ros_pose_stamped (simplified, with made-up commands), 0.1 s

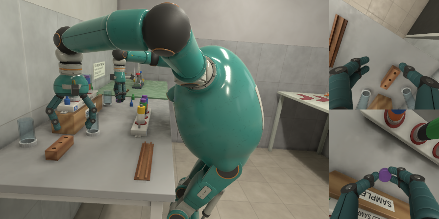R 469 -42 111, 1 0 -100, -74 67 -1, 20, tips 0 -19 145, 12 17 147, -12 19 146. L 361 462 154, 0 1 -100, 74 67 1, 66, tips 0 42 146, 12 -41 147, -12 -41 146. Base. Camera -35 958 386, 23 -93 -28, -96 -26 7
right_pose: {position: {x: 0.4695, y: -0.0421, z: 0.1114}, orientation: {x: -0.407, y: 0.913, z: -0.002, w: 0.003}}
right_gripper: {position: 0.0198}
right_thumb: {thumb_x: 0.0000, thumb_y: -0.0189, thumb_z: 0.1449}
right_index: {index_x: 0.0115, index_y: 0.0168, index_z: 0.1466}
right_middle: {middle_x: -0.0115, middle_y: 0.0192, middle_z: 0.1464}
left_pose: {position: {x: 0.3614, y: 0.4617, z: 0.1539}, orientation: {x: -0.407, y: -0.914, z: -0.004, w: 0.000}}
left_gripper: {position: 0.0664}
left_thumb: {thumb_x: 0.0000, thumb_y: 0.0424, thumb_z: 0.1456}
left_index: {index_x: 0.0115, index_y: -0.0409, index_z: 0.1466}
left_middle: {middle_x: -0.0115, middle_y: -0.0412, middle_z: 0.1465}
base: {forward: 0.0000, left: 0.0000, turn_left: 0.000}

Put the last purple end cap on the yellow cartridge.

right_pose: {position: {x: 0.4301, y: -0.0158, z: 0.1319}, orientation: {x: -0.429, y: 0.903, z: 0.002, w: -0.001}}
right_gripper: {position: 0.0049}
right_thumb: {thumb_x: 0.0000, thumb_y: -0.0010, thumb_z: 0.1370}
right_index: {index_x: 0.0115, index_y: 0.0018, index_z: 0.1406}
right_middle: {middle_x: -0.0115, middle_y: 0.0048, middle_z: 0.1410}
left_gripper: {position: 0.0669}
left_thumb: {thumb_x: 0.0000, thumb_y: 0.0427, thumb_z: 0.1456}
left_index: {index_x: 0.0115, index_y: -0.0410, index_z: 0.1465}
left_middle: {middle_x: -0.0115, middle_y: -0.0418, middle_z: 0.1469}
base: {forward: 0.0000, left: -0.0001, turn_left: 0.000}
